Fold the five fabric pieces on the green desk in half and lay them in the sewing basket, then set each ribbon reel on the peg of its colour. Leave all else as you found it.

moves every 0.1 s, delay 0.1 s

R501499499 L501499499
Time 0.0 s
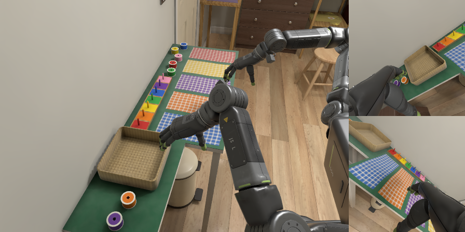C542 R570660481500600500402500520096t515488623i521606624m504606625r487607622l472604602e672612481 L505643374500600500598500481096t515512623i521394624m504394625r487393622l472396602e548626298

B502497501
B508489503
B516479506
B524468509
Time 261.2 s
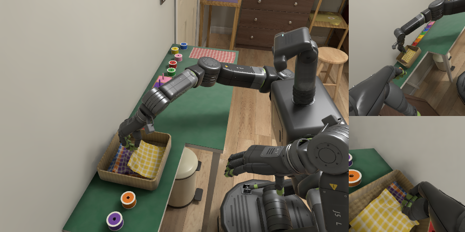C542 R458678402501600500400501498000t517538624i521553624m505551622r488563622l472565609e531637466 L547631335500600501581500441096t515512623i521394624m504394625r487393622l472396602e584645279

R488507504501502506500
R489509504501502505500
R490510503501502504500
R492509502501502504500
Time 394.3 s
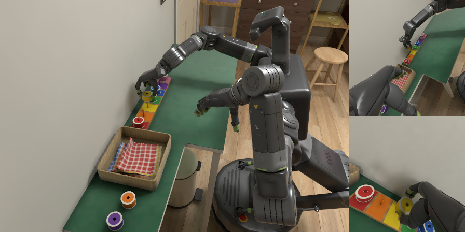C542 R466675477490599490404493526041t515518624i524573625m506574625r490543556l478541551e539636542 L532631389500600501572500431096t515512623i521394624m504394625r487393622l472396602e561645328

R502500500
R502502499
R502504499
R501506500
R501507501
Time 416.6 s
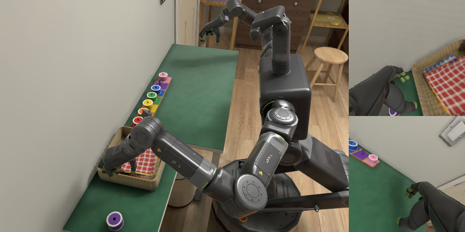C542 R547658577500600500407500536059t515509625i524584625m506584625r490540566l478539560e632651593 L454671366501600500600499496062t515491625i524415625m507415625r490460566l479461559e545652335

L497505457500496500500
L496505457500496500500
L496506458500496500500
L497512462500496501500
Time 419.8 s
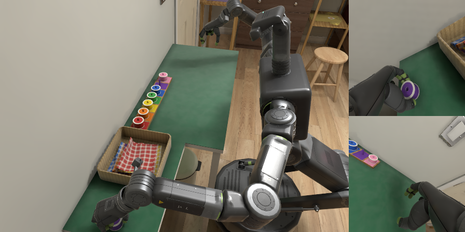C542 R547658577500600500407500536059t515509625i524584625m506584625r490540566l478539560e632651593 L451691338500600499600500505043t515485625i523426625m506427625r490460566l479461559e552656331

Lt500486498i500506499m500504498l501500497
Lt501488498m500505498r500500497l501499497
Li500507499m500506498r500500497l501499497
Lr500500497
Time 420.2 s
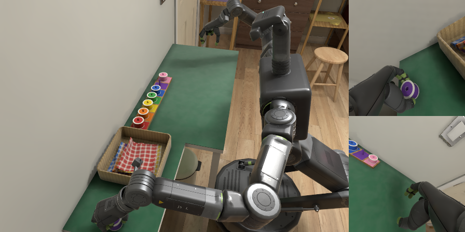C542 R547658577500600500407500536059t515509625i524584625m506584625r490540566l478539560e632651593 L451691338500600499600500505041t515483624i524426625m507427625r490460562l479460556e552656331

Lm499506499r500500497l500500498
hold
L501497500t501488498r500499497l500500498
L501490500
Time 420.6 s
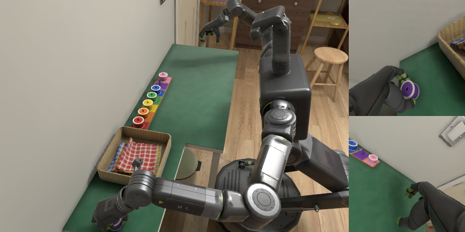C542 R547658577500600500407500536059t515509625i524584625m506584625r490540566l478539560e632651593 L451691338501600499600499505041t515483624i524427625m506427625r491460559l479460553e552656331

L501481501
L501472501r499499498l500499499e495492502
L501465501
L502459505
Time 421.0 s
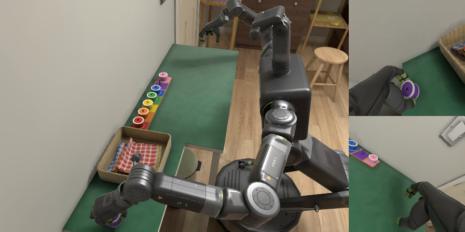C542 R547658577500600500407500536059t515509625i524584625m506584625r490540566l478539560e632651593 L451681338500600500600500505041t515483624i524427625m506427625r490459557l478459552e550653332

L503459512500501500500r500498499l500499499
L505468525500502500500
L507481537500504500500
L507491545500505500500
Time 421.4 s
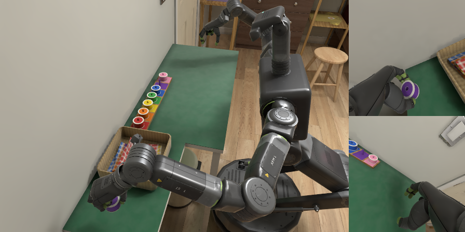C542 R547658577500600500407500536059t515509625i524584625m506584625r490540566l478539560e632651593 L453669347500600500600500503041t515483624i524427625m506427625r490457556l478458551e547651334

L507495547500504500500
L507497546500504500500
L508497546500504500500
L508497546501504500500e491497506
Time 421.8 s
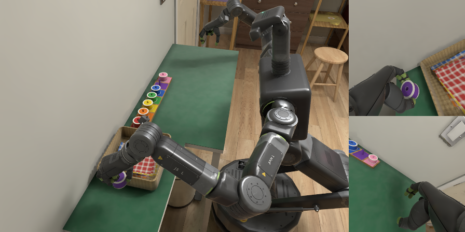C542 R547658577500600500407500536059t515509625i524584625m506584625r490540566l478539560e632651593 L455668365500600499600500497041t515483624i524427625m506427625r490457556l478458551e545652335

L508496547501504500500e488496508
L508496546500504500500e486497510
L507497547500504500500e485499511
L507497547500504500500
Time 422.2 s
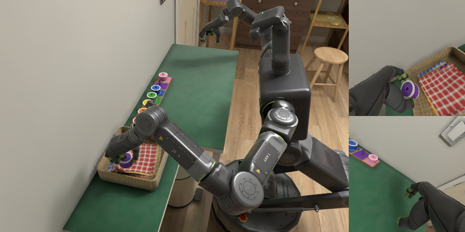C542 R547658577500600500407499536059t515509625i524584625m506584625r490540566l478539560e632651593 L457667384500600499600500492041t515483624i524427625m506427625r490457556l478458551e540651339

L508498546501504499500
L508497546501505499500
L507497545500504500500
L507497545500504500500
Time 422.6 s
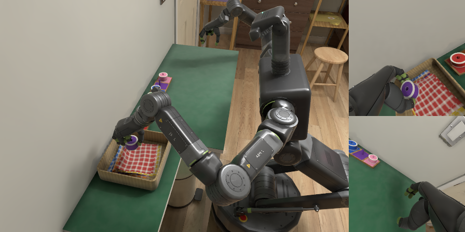C542 R547658577500600500407500536059t515509625i524584625m506584625r490540566l478539560e632651593 L460667403500600500599500486041t515483624i524427625m506427625r490457556l478458551e532650345

L508498546500504500500e481495520
L509499546
L508499545500503500500
L508499546501503500500
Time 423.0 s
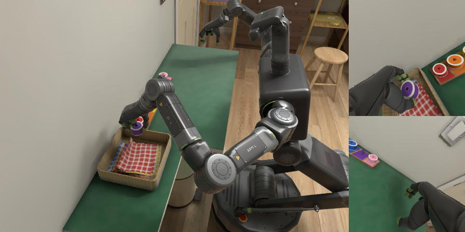C542 R547658577500600500407500536059t515509625i524584625m506584625r490540566l478539560e632652593 L463667421501600500598499482041t515483624i524427625m506427625r490457556l478458551e524649354

L508499545500503500500
L509500546500503500500
L508500545500503501500
L508500544501503501500e485494531
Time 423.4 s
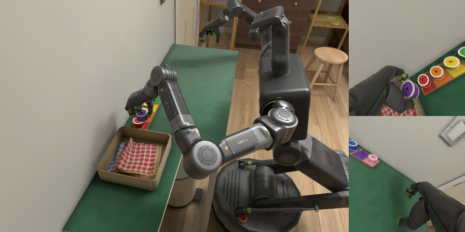C542 R547658577500600500407500536059t515509625i524584625m506584625r490540566l478539560e632652593 L465667439500600499597500478041t515483624i524427625m506427625r490457556l478458551e517648366

L508500546501503500500
L508499546500503500500
L508500545500503500500
L508500545
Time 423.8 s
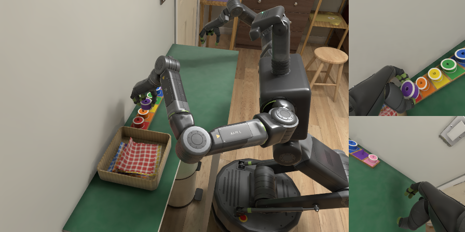C542 R547658577500600500407500536059t515509625i524584625m506584625r490540566l478539560e632651593 L468667458500600500596500473041t515483624i524427625m506427625r490457556l478458551e511646380

L508500544500502500500
L508499544500503501500e493494538
L508499544501503501500e495493538
L508499545501503500500e497494539
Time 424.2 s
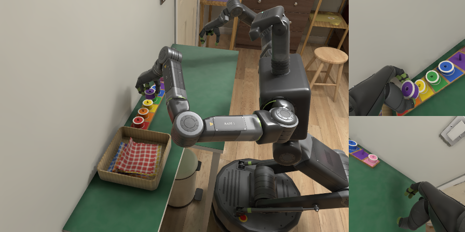C542 R547658577500600500407500536059t515509625i524584625m506584625r490540566l478539560e632651593 L471667476500600500595500470041t515483624i524427625m506427625r490457556l478458551e508644395

L508500545501503500500e498496541
L508499545500503500500e500496542
L508500544500503501500e502496542
L509499545500503501500e505496543
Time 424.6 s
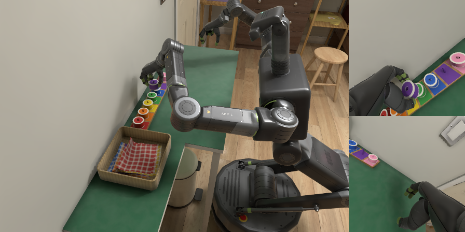C542 R547659577500600500407500536059t515509625i524584625m506584625r490540566l478539560e632652593 L473668492501600499594499467041t515483624i524427625m506427625r490457556l478458551e508643407

L509499545501503501500e507496543
L509499545501503500500e510496542
L508501544501503500500e512492541
L507504540e514486536
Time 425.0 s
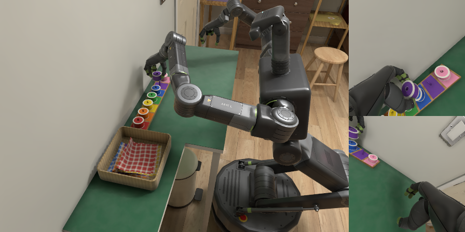C542 R547658577500600500407500536059t515509625i524584625m506584625r490540566l478539560e632651593 L477668513501600500593499462041t515483624i524427625m506427625r490457556l478458551e511640427

L506509533500502501500t500488499i498507499m501506498e513486530
L504513519e508491517
L502516507e503495506
L500511499501500500500e500498500
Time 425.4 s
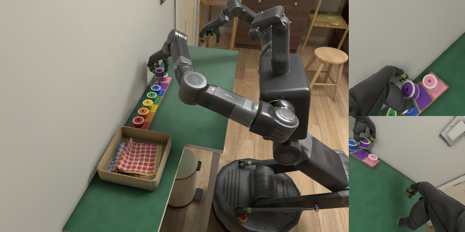C542 R547659577500600500407500536059t515509625i524584625m506584625r490540566l478539560e631652593 L478674523500600499592500461041t515483625i523427625m507428625r490457556l478458551e515636435

Le500500500
hold
hold
hold
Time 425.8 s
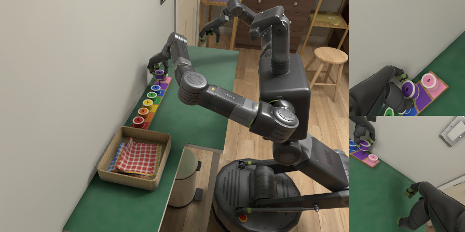C542 R547658577500600500407500536059t515509625i524584625m506584625r490540566l478539560e632651593 L478675523500600500592500461041t515483625i523427625m507428625r490457556l478458551e515636434

hold
hold
L501499497
hold
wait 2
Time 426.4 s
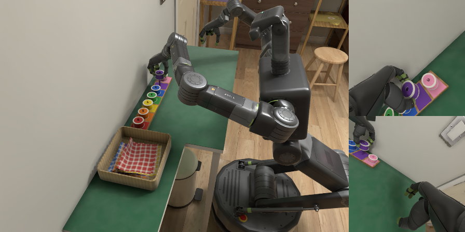C542 R547658577500600500407500536059t515509625i524584625m506584625r490540566l478539560e632651593 L478675522500600500592500461041t515483625i523427625m507428625r490457556l478458551e514636434

L500500498
L500502498
L500504498
L500505499
L500506499
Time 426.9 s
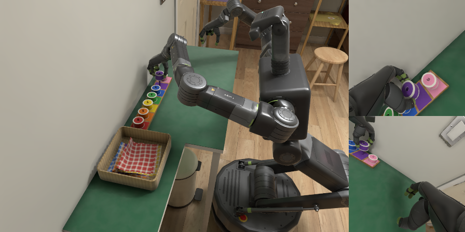C542 R547658577500600500407500536059t515509625i524584625m506584625r490540566l478539560e632651593 L478676522500600500592500461041t515483625i523427625m507428625r490457556l478458551e514637434

L501508499
L501509498
L501511498
L501511499
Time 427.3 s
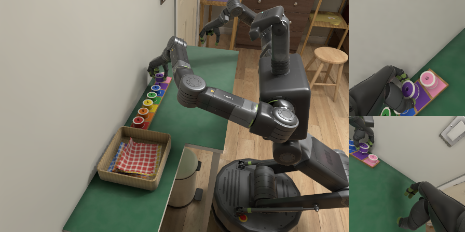C542 R547658577500600500407500536059t515509625i524584625m506584625r490540566l478539560e632651593 L478680522500600500592500461041t515483625i523427625m507428625r490457556l478458551e513639433

L501511499
L501511499
L501511498e500502501
L501508499e500502501
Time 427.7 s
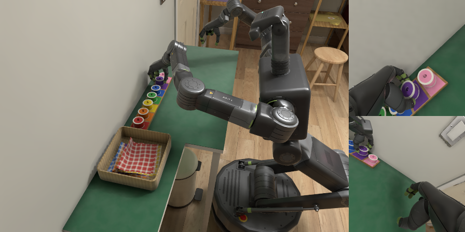C542 R547658577500600500407500536059t515509625i524584625m506584625r490540566l478539560e632651593 L478685522500600500592500461041t515483625i523427625m507428625r490457556l478458551e513641433

L500503499e500502502
Le500503502
hold
hold
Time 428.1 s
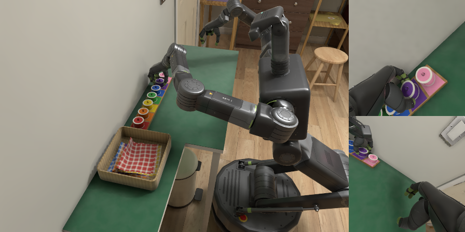C542 R547658577500600500407500536059t515509625i524584625m506584625r490540566l478539560e631652593 L478687522500600500592500461041t515483625i523427625m507428625r490457556l478458551e513642433

hold
L501499499t500494499i500503499m500502499
Lt500499500i500501500m500501500
Lt500501500i500499500m500499500
Lt500501500i500498500m500498500
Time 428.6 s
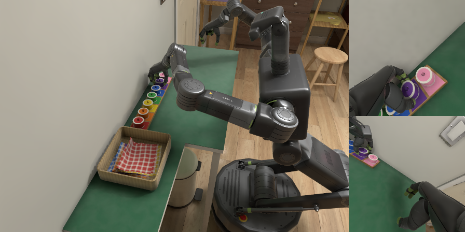C542 R547658577500600500407500536059t515509625i524584625m506584625r490540566l478539560e631652593 L478687522500600500592500461042t515484625i523427625m507427625r490457556l478458551e513642433

Lt500502500i500498500m500498500
Lt500503500i500497500m500497500
Lt500506500i500492500m500492500r500502504l501502502
Lt500504500m500492500r500501504l500501503
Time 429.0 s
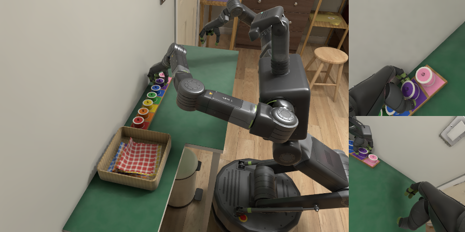C542 R547658577500600500407500536059t515509625i524584625m506584625r490540566l478539560e631652593 L478687522500600500592500461047t515487625i523424625m507425625r490457556l478458551e513642433

Lt500502500r500502507l500502506
Ll500501504
Lm499499500r500500503
Lt500499500r500500502l501500502
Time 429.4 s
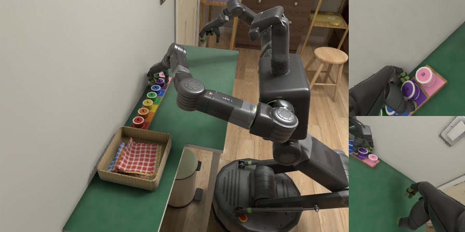C542 R547658577500600500407500536059t515509625i524584625m506584625r490540566l478539560e631652593 L478687522500600500592500461059t515490625i523417625m507417625r490459563l478460557e513642433

Lr500500502
Ll500500502
Lr500500501
L501498498
L501491498
L501482498
L502472499
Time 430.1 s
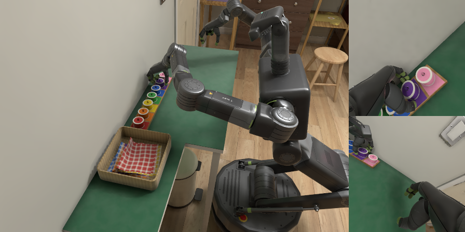C542 R547658577500600500407500536059t515509625i524584625m506584625r490540566l478539560e631652593 L478686522500600500592500461058t515490625i523417625m506416625r490459565l478461559e513641433

L504467497
L507463490
L511464480e500478483
L515470470
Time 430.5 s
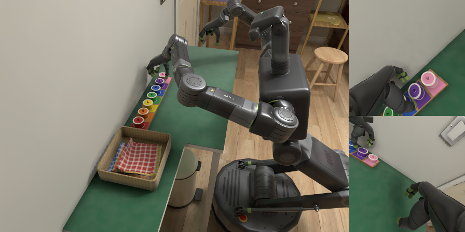C542 R547658577500600500407500536059t515509625i524584625m506584625r490540566l478539560e631652593 L479674521500600500592500461058t515490625i523417625m506416625r490459565l478461559e514636432

L518478464500501500500
L519485461
L520486460
L520486460500501499500
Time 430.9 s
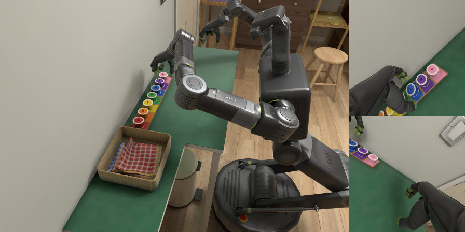C542 R547658577500600500407500536059t515509625i524584625m506584625r490540566l478539560e632651593 L486665508499600500592501460058t515490625i523417625m506416625r490459565l478461559e512630419

R501498499 L519487463
L513491475499501499500
L506496489
hold
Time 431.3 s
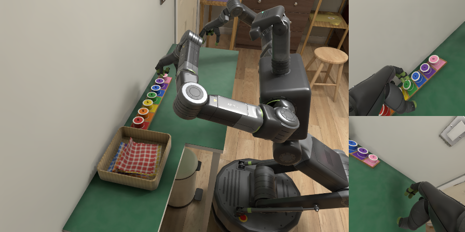C542 R547658577500600500407500536059t515509625i524584625m506584625r490540566l478539560e632651593 L493660494500600500591500459058t515490625i523417625m506416625r490459565l478461559e511628406

hold
hold
Rt500494500i500506500m500506500 L508494483500501500500t500506500i500494500m500494500e502494485
R501498498500500500500t500489500i500512500m500512500 L515490467t500512500i500488500m500489500
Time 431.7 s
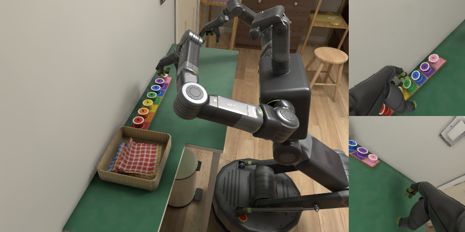C542 R547658577500600500407500536060t515509625i524584625m506584625r490540566l478539560e632651593 L493660494500600499591499459059t515490625i523417625m506416625r490459565l478461559e511627404

R501498498t500484500i500516500m500516500 L518488457t500516499i500486500m500485500
Rt500484498i500515499m500516500 L517491457500501500500t500517498i500487500m500483500
L515492457
L515493456i500494499
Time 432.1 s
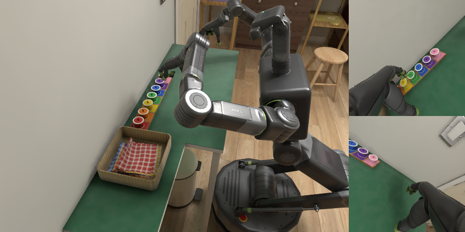C542 R547658577500600500407500536094t515492624i524602625m506601626r490540566l478539560e632651593 L498657481500600500591500458092t515507624i524400626m506400625r490459565l478461559e513626393

L514494456
Ri500501500 L514494456500501499500
L514495456e514504459
L514495456e518504458
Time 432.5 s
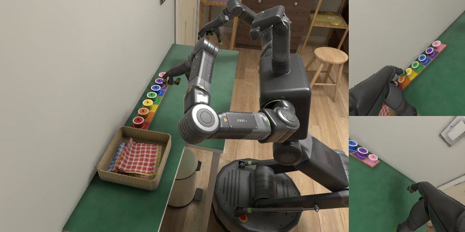C542 R547658577500600500407500536096t515488623i524605625m507606626r490540566l478539560e632651593 L505655462500600500590500457096t515513623i524396625m506394625r490459565l478461559e518628372

L514495456500501500500
L514494456
L514494456
L514494457499501499500
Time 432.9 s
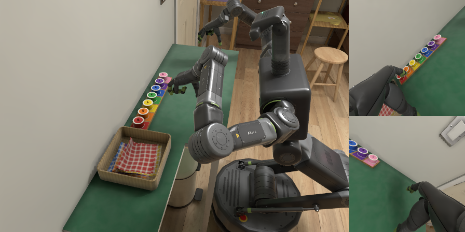C542 R547658577500600500407500536096t515488623i524605625m507606626r490540566l478539560e632651593 L509653447499600501590501456096t515513623i524396625m506394625r490459565l478461559e524630360

L513495459
L511496464
L509496471
L507497478500501500500
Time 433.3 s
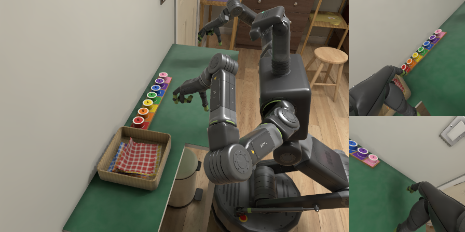C542 R547658577500600500407500536096t515488623i524605625m507606626r490540566l478539560e632651593 L514651431500600500589500455096t515513623i524396625m506394625r490459565l478461559e534634347

L505498487
hold
hold
hold
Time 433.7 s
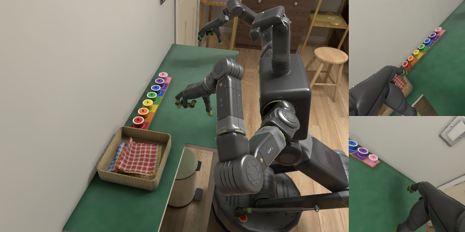C542 R547658577500600500407500536096t515488623i524605625m507606626r490540566l478539560e632651593 L516651425500600500589500454096t515513623i524396625m506394625r490459565l478461559e539636342

hold
hold
L500499500
hold
hold
